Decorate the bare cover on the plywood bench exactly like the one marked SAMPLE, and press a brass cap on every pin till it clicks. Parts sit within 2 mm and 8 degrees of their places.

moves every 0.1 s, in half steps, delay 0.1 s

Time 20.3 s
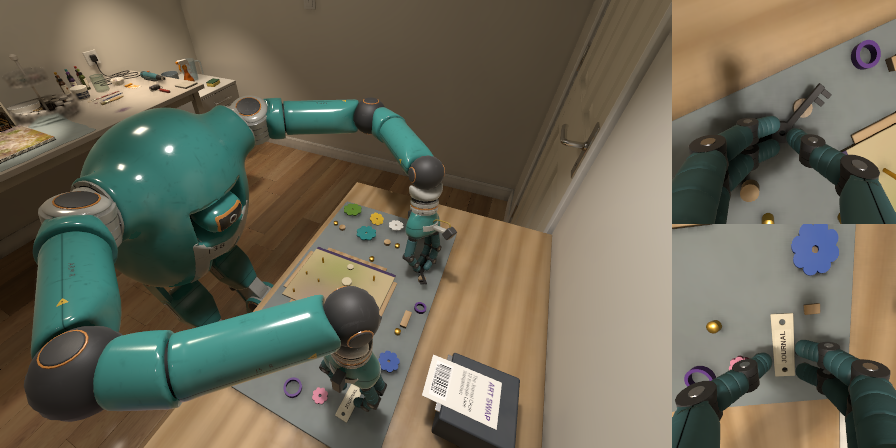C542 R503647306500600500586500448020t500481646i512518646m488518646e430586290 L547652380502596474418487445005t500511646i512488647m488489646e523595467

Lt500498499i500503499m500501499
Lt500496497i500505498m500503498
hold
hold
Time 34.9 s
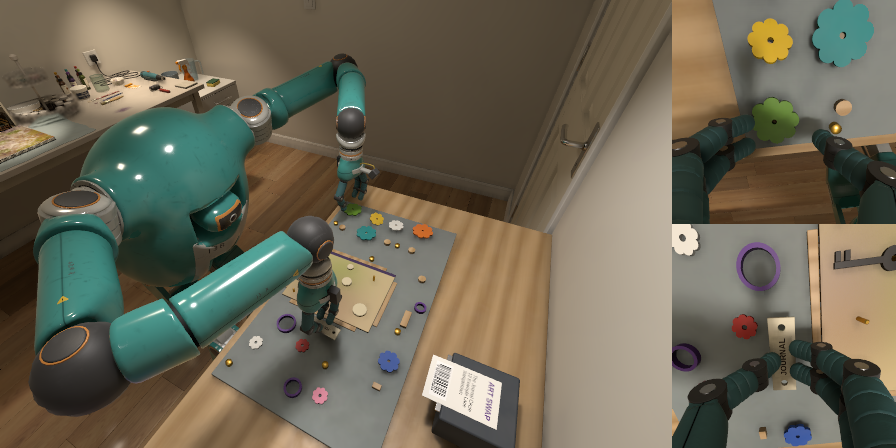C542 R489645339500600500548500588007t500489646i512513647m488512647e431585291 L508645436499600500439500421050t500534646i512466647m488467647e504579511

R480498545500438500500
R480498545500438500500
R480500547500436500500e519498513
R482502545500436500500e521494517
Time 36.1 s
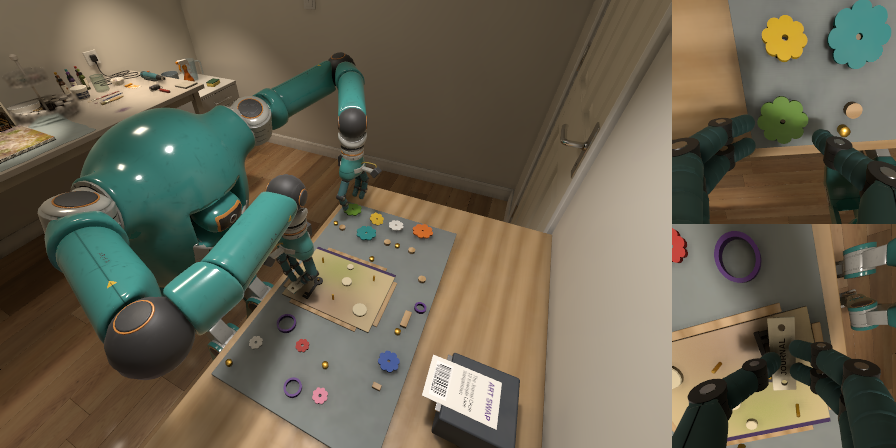C542 R477646368500600500421500561007t500489646i512513647m488512647e444588301 L509645437499600500442500419050t500534646i512466647m488467647e503579512

R494504512502482500500
R498504506
R500502502500498500500
hold
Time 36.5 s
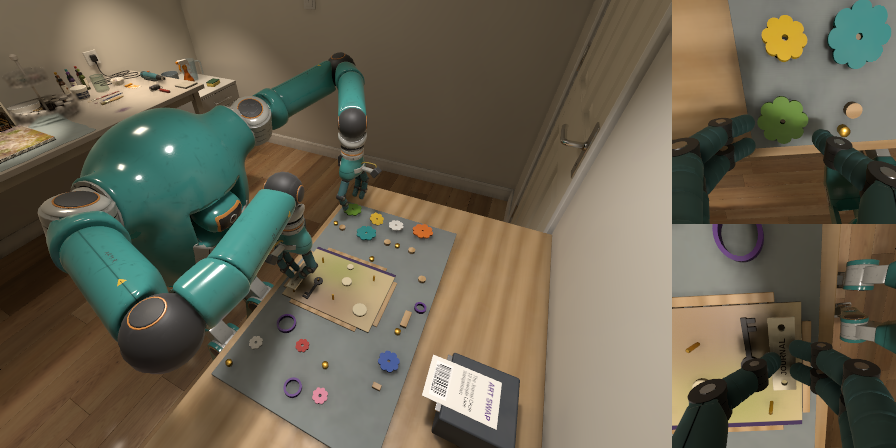C542 R475647372500600501412500547007t500489646i512513647m488512647e446589303 L509645437499600500442500419050t500534646i512466647m488467647e503579512

hold
R500502498498500500500 L502512500t500498499i500502499m500501499
R500506498496500502500 L502522500500502498500t500494499i500505499m500504499
R500512498 L502524500t500498500i500501500m500501500
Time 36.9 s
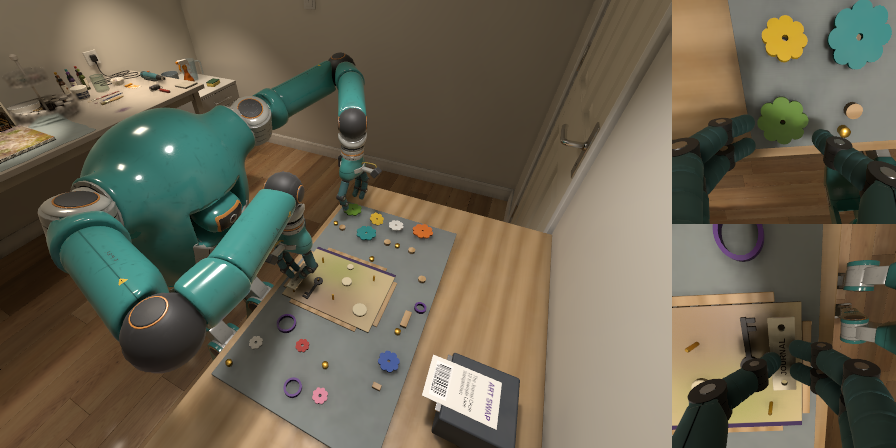C542 R475647372500600500412500547007t500489646i512513647m488512647e446589303 L509646437499600500442499419050t500534646i512466647m488467647e503579512

R500518500 L500522500t500496499i500503500m500503500
R500518500 L500516500t500499500i500501500m500500501e502500496
R500516500 L500510500t500496500i500504500m500503500e502496494
R500512500 L502504500500500500500i500505500m500504500
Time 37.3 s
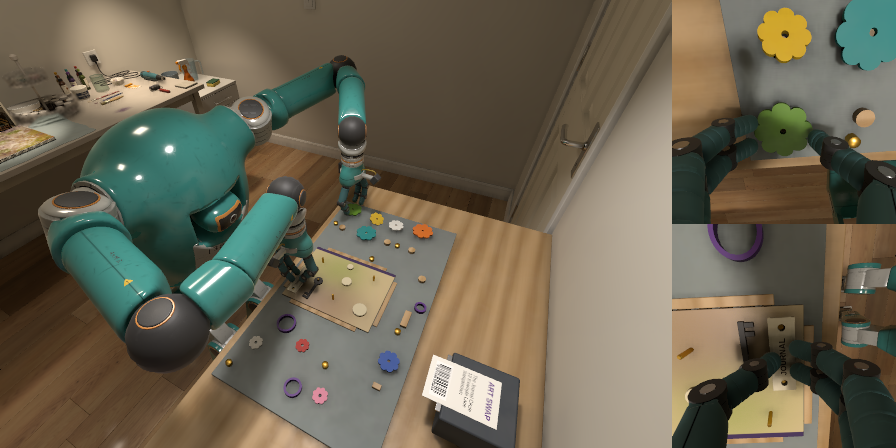C542 R475650372499600498412500547007t500489646i512513647m488512647e446591304 L509651437500600500441500419043t500529645i512469646m488469646e504580511

R500508500 Lt500496500m500505500
Rt500503498i500498499m500498499 Lt500496500i500499500m500505500
Rt500498499i500501499m500501499 Lt500496500m500505500
Rt500494500i500504500m500504500 Lt500496500m500505500
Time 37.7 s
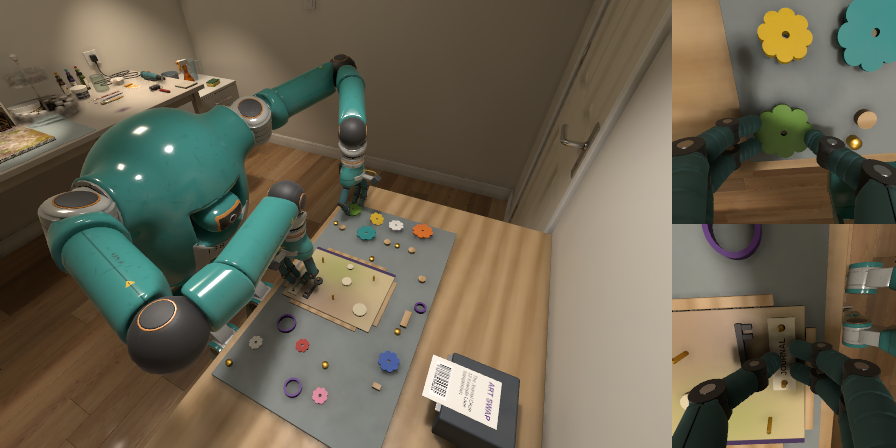C542 R475652372499600498412500547007t500489646i512513647m488512647e446592304 L509651437500600500441500419036t500526645i512472647m488473647e504580511

Rt500494500 Lt500501500i500501500m500501500
Rt500494501 Lt500497499i500504499m500503499
Lt500495498i500506499m500505498
Rt500499500 Lt500495499
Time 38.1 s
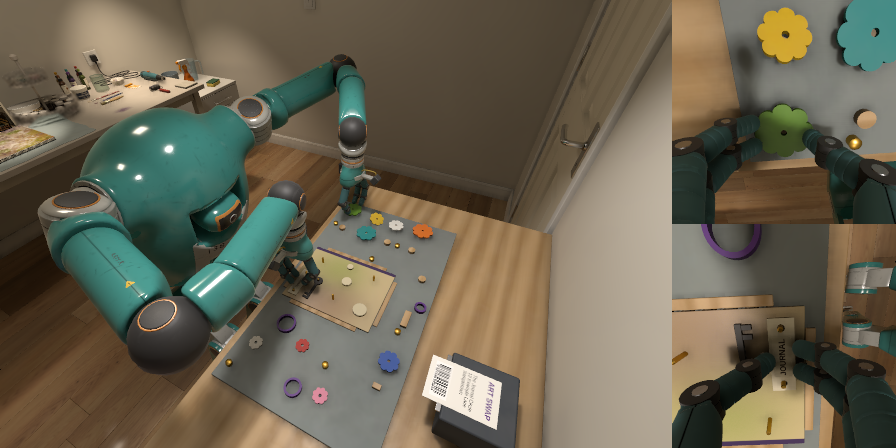C542 R475652372499600498412500547015t500483645i512516646m488516646e446592304 L509651437500600500441500419036t500525645i512471646m488473647e504580511

R502498500 Li500503500m500505499
R502488500
R500478498 L500500500
R503476486500502500500 L500494500
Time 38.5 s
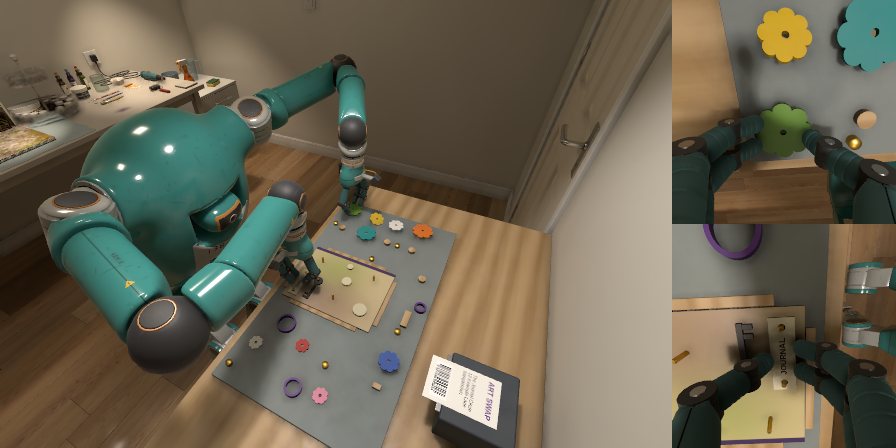C542 R475651372499600499412500547017t500482645i512516646m488516647e446591304 L509651437500600500441500419034t500525645i512474646m488473647e504580511

R511478470500506500500e481478481 L500486498
R520480443500510498500 L501482484500494500500
R525482421500512500500 L505480466500488500500
R529486411500512500500 L510480438500480500500
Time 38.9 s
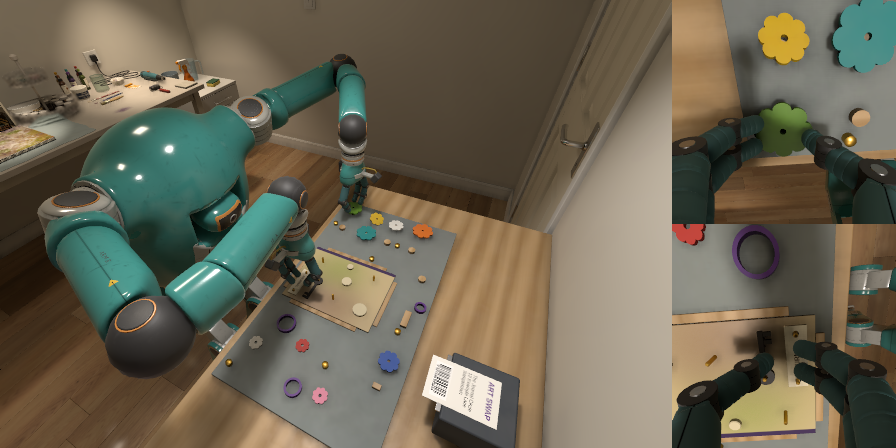C542 R477646365500600498414500551017t500482645i512516646m488516647e442587300 L509649436500600500443500418033t500524645i512474646m488473647e505579510

R531490411500512500500 L515482415500472500500
R529496413500514500500 L516484405500466500500
R529500413500514498500 L516486405500466500500
R529506411500512498500 L514490403500466498500e536508405
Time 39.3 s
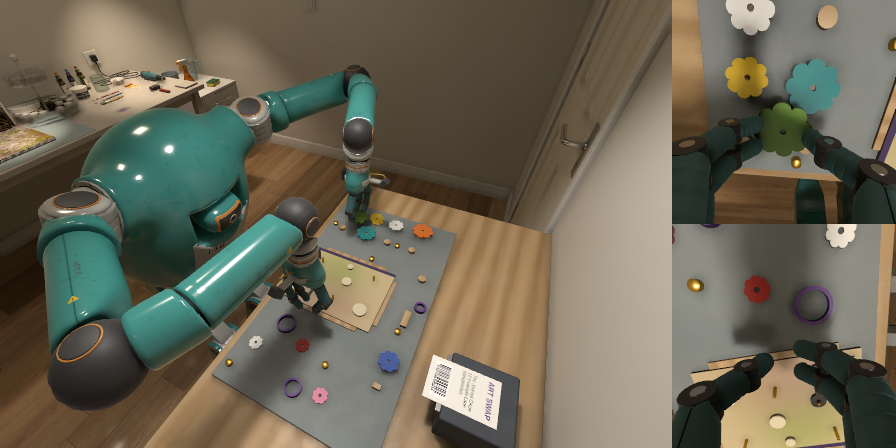C542 R483644346499600499419500559017t500482645i512516646m488516647e433587292 L512645419500600500460500408033t500524645i512474646m488473647e515584495

R529510413500512500500 L514494403500468498500
R525514425500512500500 L514496405500468500500
R520518437500510498500 L515502407500468500500
R514514457498506498500 L514502405498466498500
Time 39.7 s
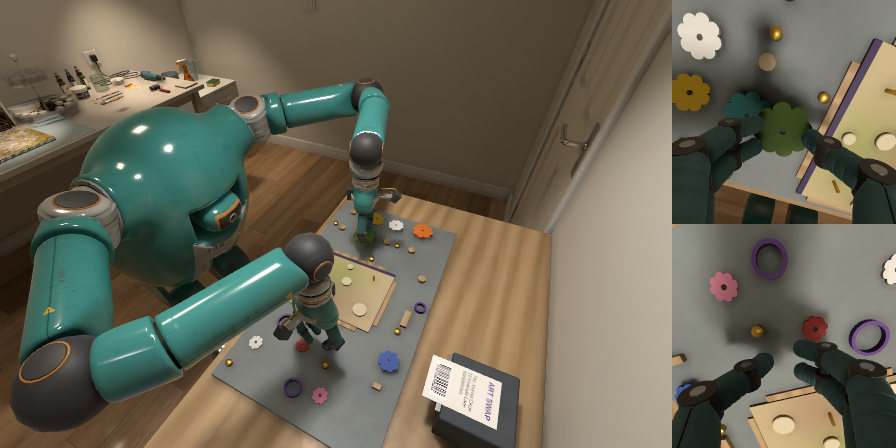C542 R489646327499600500425499566017t500482645i512516646m488516647e426588288 L515643398499600501484501401033t500524645i512474646m488473647e521586473

R507512476498504500500 L515504407498468498500
R504506490 L513506417498472498500
L511510432500476500500
L508510454500484500500
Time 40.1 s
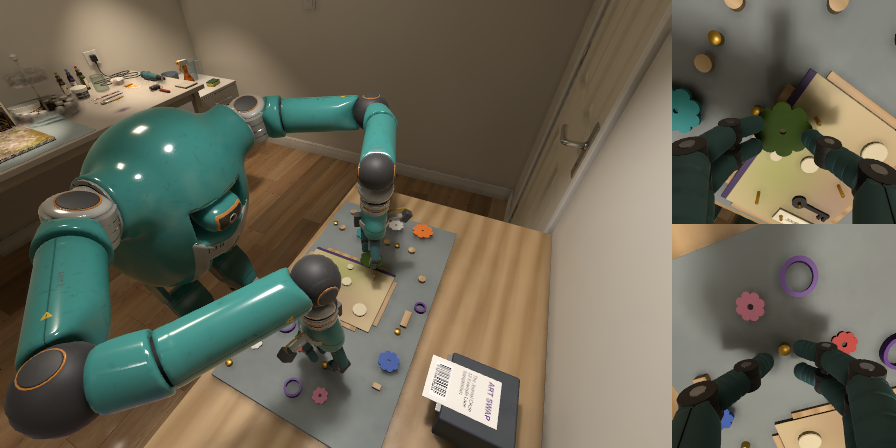C542 R491648321499600499427500569017t500482645i512516646m488516647e425589287 L517644379500600500508501400033t500524645i512474646m488473647e522588454

L505510474498492498500
L502506490498496498500
L500502498
hold
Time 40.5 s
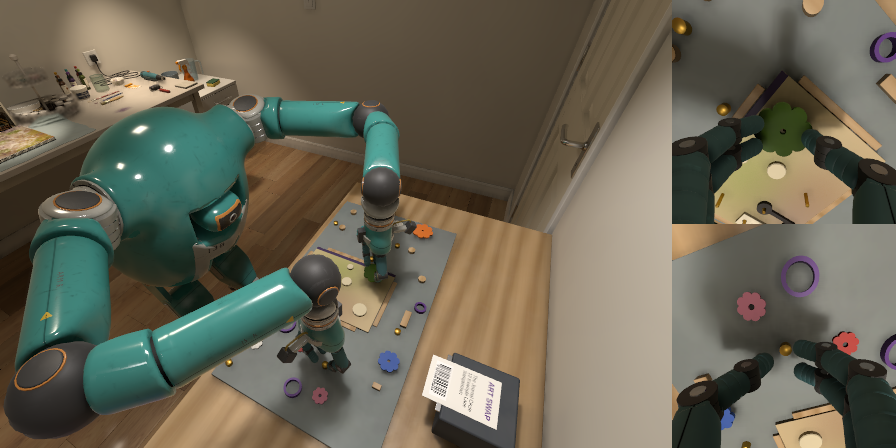C542 R491648321499600499427500569017t500482645i512516646m488516647e425589287 L519646372500600500516500401033t500524645i512474646m488473647e521590447

hold
R500512500t500502500i500499500m500499500 L498500498498498500500
R500522500502500498500t500505498i500496499m500496499 L498502498498496500500
R500526500t500501500i500499500m500499500 L498502498500494500500
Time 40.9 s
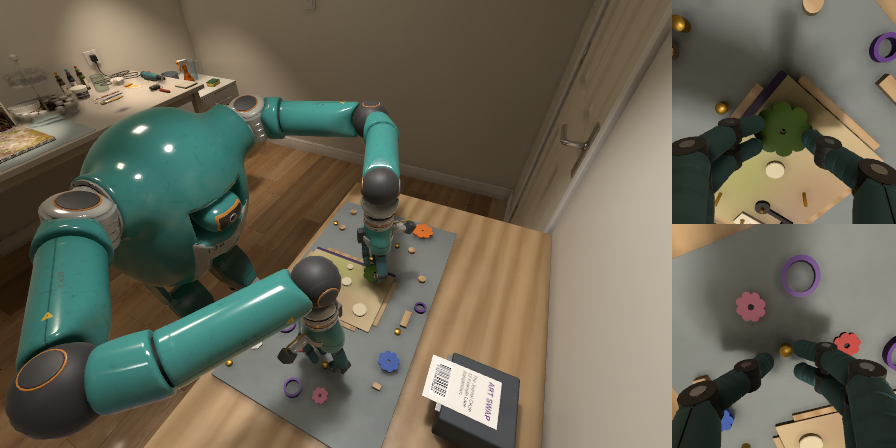C542 R491650321499600499427500569016t500483645i512516646m488516647e425589287 L518646371500600499517500401033t500524645i512474646m488473647e521590447

R500522500t500504499i500497499m500496499 L498502496
R500516500t500499501i500501500m500501500 L498504496500498502500
R500510500t500502501i500497501m500497501 L500508500
Rt500503501i500497501m500497501 L500514500
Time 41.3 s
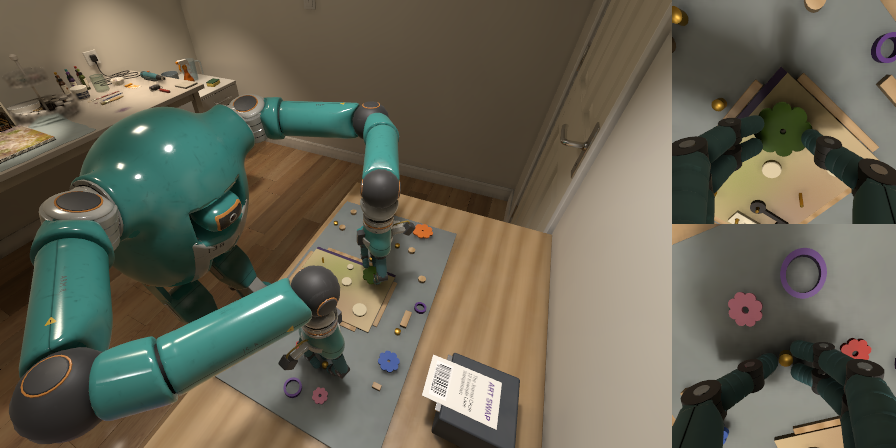C542 R491654321500600500427500569011t500486645i512514646m488513646e425592287 L518647371499600500520500402033t500524645i512474646m488473647e521590446

L500516500
Rt500502499i500498499m500498499 L502518500
Rt500506498i500495498m500495498 L502518500
L500512500
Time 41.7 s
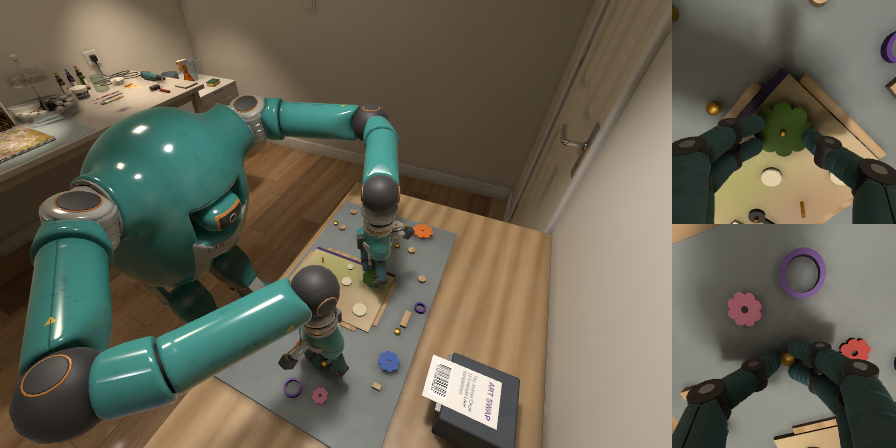C542 R491654321500600500427500569006t500488645i512511646m488511646e425592287 L518650371499600500520500402033t500524645i512474646m488473647e521592447

R500502500 L500506500m500504499
L500504500t500499499i500500499m500502499
Lt500504500i500497500m500498500
Lt500508500i500494500m500496500
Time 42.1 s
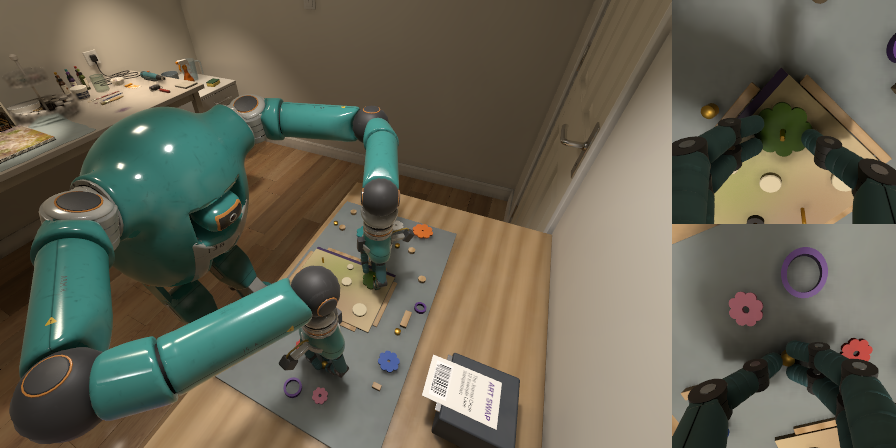C542 R491654321500600500427500569002t500490645i512510646m488509646e425592287 L518652371499600500520500402033t500525645i512474646m488473646e521593447

Lt500508501i500494501m500495501
Lt500507500m500496500
Lt500503500
Lt500501500
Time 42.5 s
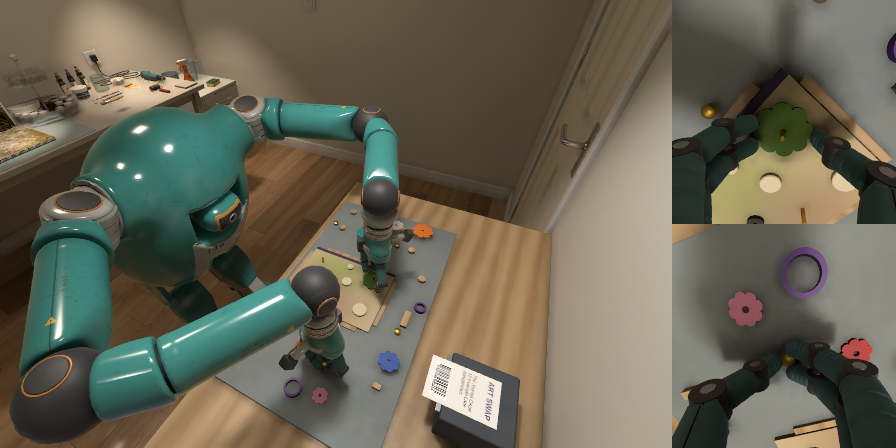C542 R491654321500600500427500569002t500490645i512510646m488509646e425592287 L518652371499600500520500402047t500533645i512469647m488469647e521593447

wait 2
L500498500
R500500500 L500488500
R500498500 L500478502t500496500i500504500m500504500
R500492500 L507476516t500497500i500502500m500502500
R498484504 L515478535t500494499i500505499m500504499
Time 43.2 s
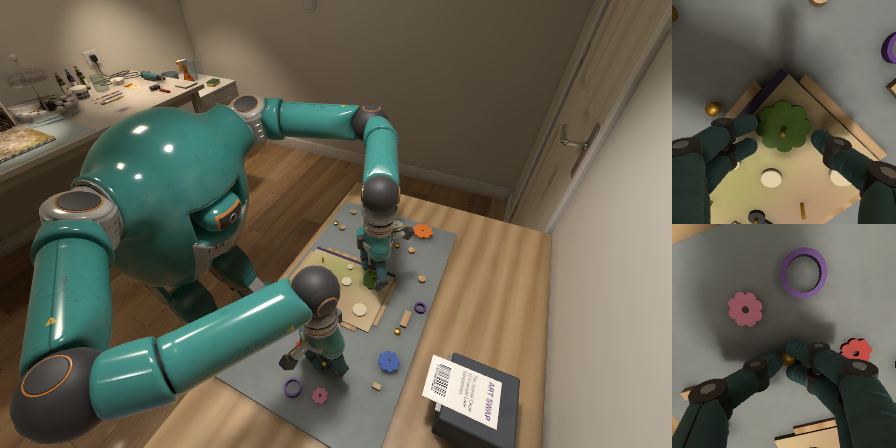C542 R491654321500600500427500569002t500490645i512510646m488509646e425592287 L518649372499600500520500402045t500532645i512470647m488470646e521591448

R497478516e504482502 L528478565t500499500i500501500m500501500
R493478534 L537478591500502500500t500496499i500504499m500503499e505478588
R486478565 L542482602t500500501i500501500m500501500
R479478589 L544484600500502500500t500498500i500502500m500501500
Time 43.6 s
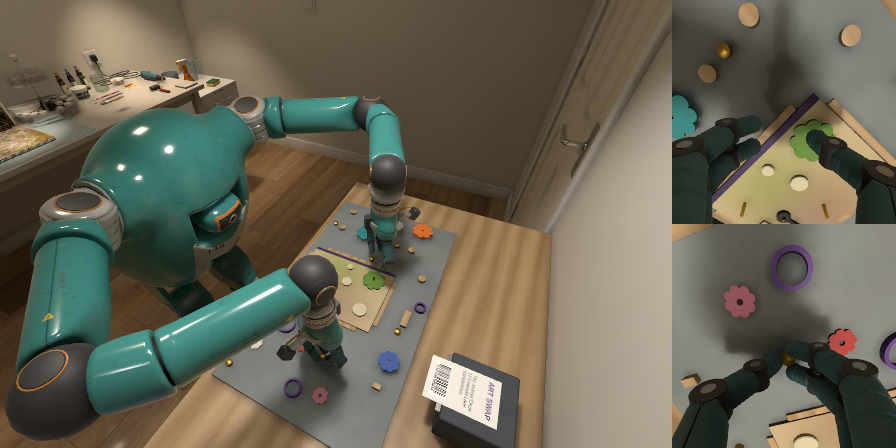C542 R490650324500600500427500569002t500490645i512510646m488509646e425589287 L524645384499600499519500402039t500529645i512472646m488472646e523588460

R478484597500500502500 L542496601t500501501i500500501
R480488597 L542502599502502500500
R478492599 L537506589502502500500
R478496599 L531510573
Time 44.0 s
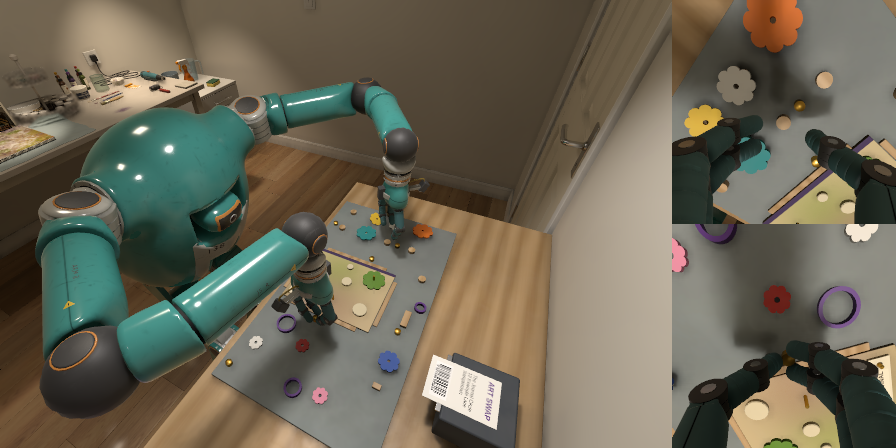C542 R486646344500600499427501569002t500490645i512510646m488509646e433588292 L533643406500600499518499402038t500528646i512473647m488473646e520586480

R478500599 L522512549500502500500
R478506597e554498552 L513510530
R481508585 L506506512
R483512571
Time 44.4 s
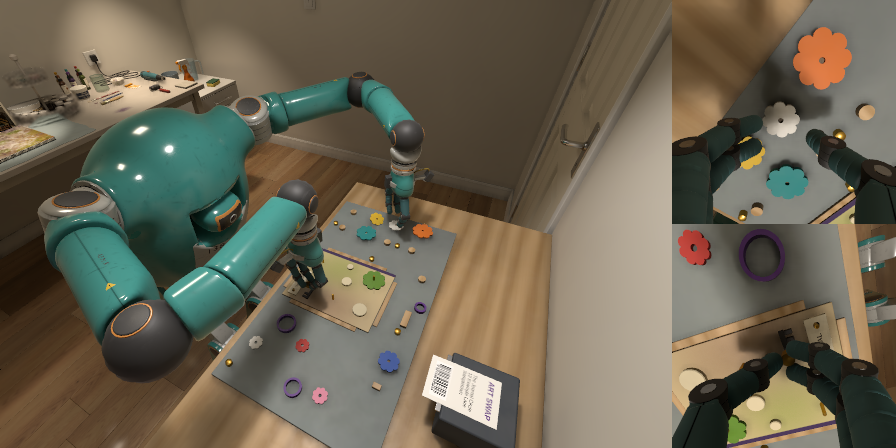C542 R482646366500600499427501569002t500490645i512510646m488509646e444588301 L539645418500600499517499401038t500528646i512473647m488473646e517586490

R490510546500500502500
R495510528
R498506512502500500500
hold
